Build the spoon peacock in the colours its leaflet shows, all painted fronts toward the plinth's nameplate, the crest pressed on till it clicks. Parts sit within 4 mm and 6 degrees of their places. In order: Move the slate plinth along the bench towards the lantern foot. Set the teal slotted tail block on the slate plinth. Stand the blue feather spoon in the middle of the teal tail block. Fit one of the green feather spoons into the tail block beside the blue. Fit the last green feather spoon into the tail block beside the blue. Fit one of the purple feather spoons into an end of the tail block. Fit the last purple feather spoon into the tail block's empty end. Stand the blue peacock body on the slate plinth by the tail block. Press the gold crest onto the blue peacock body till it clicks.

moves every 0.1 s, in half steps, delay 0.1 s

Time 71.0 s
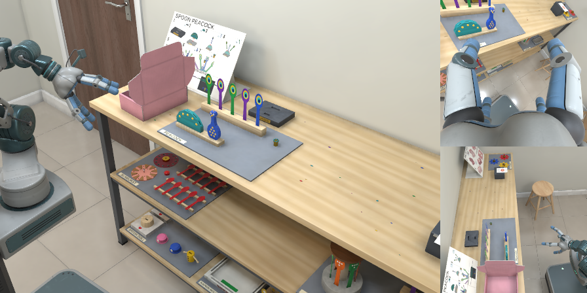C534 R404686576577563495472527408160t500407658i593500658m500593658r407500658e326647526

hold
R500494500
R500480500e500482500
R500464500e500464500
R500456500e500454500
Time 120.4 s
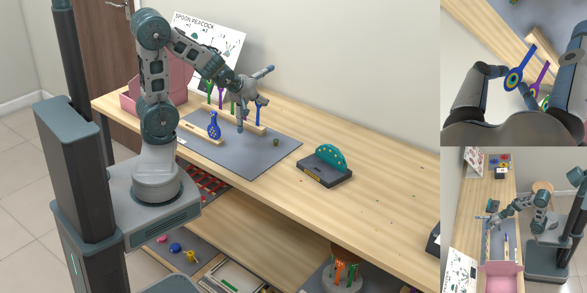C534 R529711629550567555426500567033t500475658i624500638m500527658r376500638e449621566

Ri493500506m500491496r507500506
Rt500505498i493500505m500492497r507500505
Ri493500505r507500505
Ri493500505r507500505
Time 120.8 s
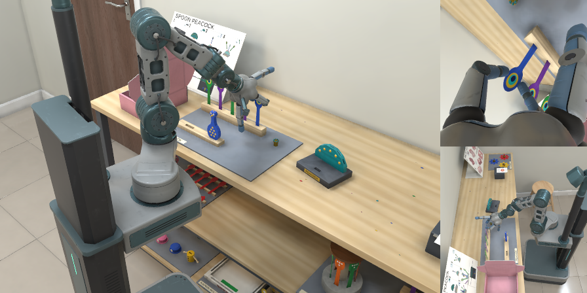C534 R529711629550567555426500567031t500475657i618500643m500525656r382500643e450621566

Ri493500505r507500505
R501480501i493500505r507500505
R503454500i493500504r507500504e466500495
R508428491i493500504r507500504e455500493
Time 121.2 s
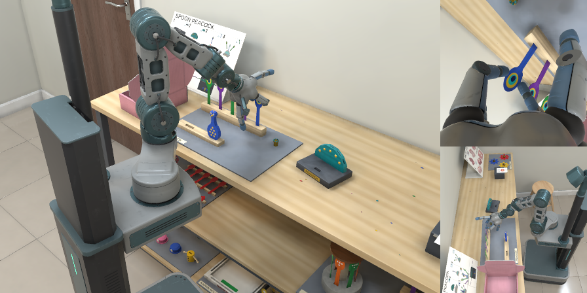C534 R530709629550567555426500567031t500475657i610500649m500525657r390500649e449621565

R516418480500502500500i492500504r508500504
R540436455500506500500
R560464430500508500500i494500503r506500503
R571482419500508500500
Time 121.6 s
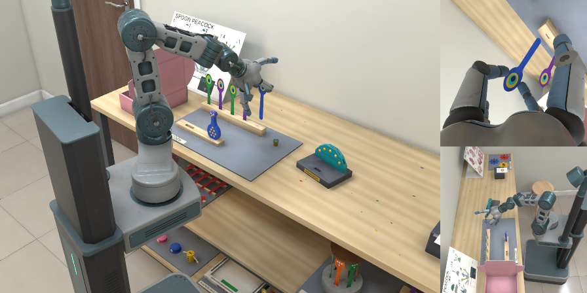C534 R534695624551567554427500569031t500475657i601500654m500525657r399500654e441621564

R574486416500508500500
R571486416500508500500
R571486416501508499500
R571486416503510500500
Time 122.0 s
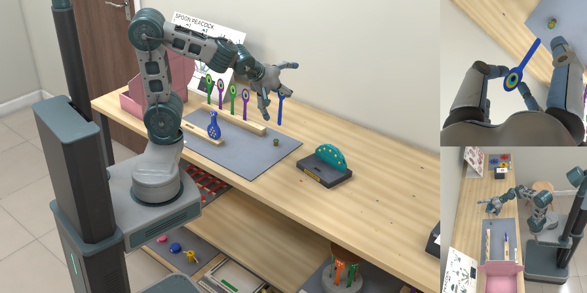C534 R549691606554567551431500573031t500475657i598500655m500525657r402500655e449621566

R573486415501510501500
R571486416500508500500
R571486416501508499500
R571484416501510499500
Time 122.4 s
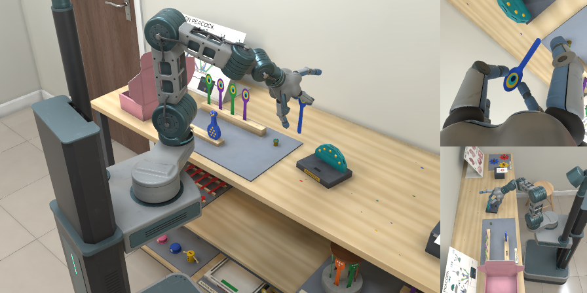C534 R564688588558566548436500577031t500475657i598500655m500525657r402500655e462621564

R570486417500510500500
R569494447500506500500
R570506481501504499500
R555516506
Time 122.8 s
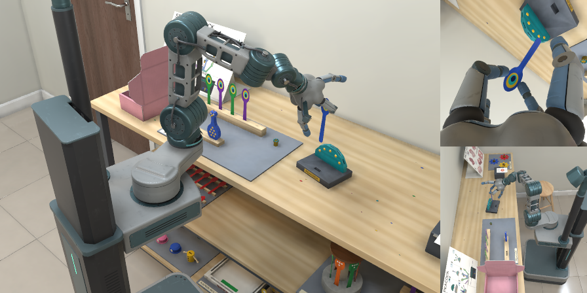C534 R579685573560566545441499581031t500475657i598500655m500525657r402500655e477621558

R533522515
R514516511
R504508507
hold
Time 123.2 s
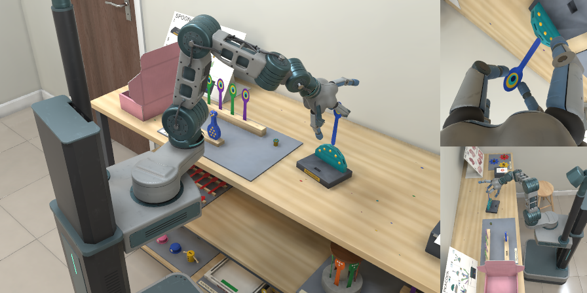C534 R587689574561566544442499581031t500475657i598500655m500525657r402500655e484622555

hold
hold
R500502500
R500508500
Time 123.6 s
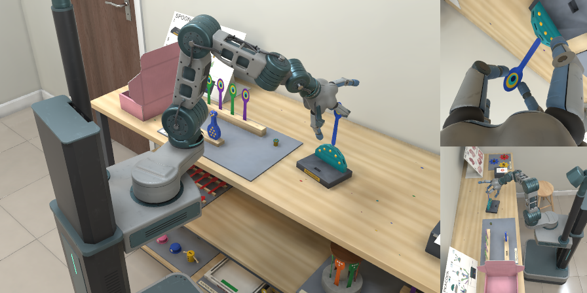C534 R587689574561566544442500581031t500475657i598500655m500525657r402500655e484622555

R500512500
R500512500
R499510501
R499510501
